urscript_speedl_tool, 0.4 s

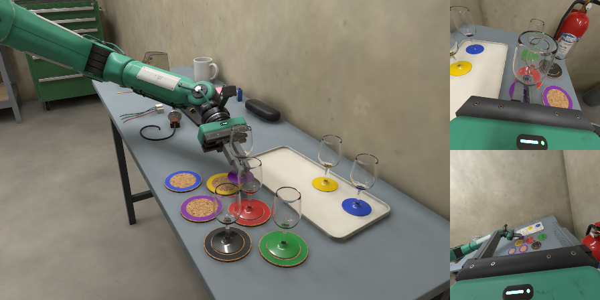R -268 77 239, 83 7 55, 53 23 -82, 110. L 33 396 640, 40 45 -80, -89 0 -45, 7. Camera 468, 0 48 88, 100 1 0

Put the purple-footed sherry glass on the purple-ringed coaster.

speedl(in_tool([0.000, 0.000, 0.001, 0.00, 0.00, 0.00]), a=5) # right
rq_move(0) # right
speedl(in_tool([-0.031, 0.177, 0.013, -0.31, 0.00, 0.16]), a=5) # left
rq_move(255) # left
